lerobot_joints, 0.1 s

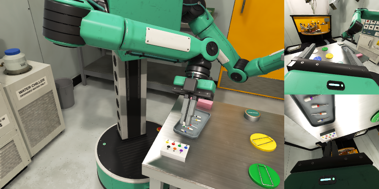R joints 100 15 -107 104 -113 101 -37, 595 -71 930, 45 -45 -77, 79 61 11, 4. L joints 29 33 13 96 110 -87 120, 601 335 1061, 30 -95 -7, -94 -28 -20, 110. Torso joints 572. Camera 984 -355 1295, -80 31 -51, 37 93 0
{"right_j1.pos": 99.7, "right_j2.pos": 14.7, "right_j3.pos": -106.8, "right_j4.pos": 103.7, "right_j5.pos": -113.3, "right_j6.pos": 101.2, "right_j7.pos": -37.5, "right_grip.pos": 3, "left_j1.pos": 29.0, "left_j2.pos": 32.8, "left_j3.pos": 13.2, "left_j4.pos": 96.0, "left_j5.pos": 109.7, "left_j6.pos": -87.0, "left_j7.pos": 119.6, "left_grip.pos": 100, "t1.pos": 572.1}

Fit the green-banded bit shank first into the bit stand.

{"right_j1.pos": 100.5, "right_j2.pos": 13.7, "right_j3.pos": -110.9, "right_j4.pos": 103.5, "right_j5.pos": -116.2, "right_j6.pos": 101.4, "right_j7.pos": -44.3, "right_grip.pos": 0, "left_j1.pos": 29.0, "left_j2.pos": 32.8, "left_j3.pos": 13.2, "left_j4.pos": 96.0, "left_j5.pos": 109.7, "left_j6.pos": -87.0, "left_j7.pos": 119.6, "left_grip.pos": 100, "t1.pos": 572.1}
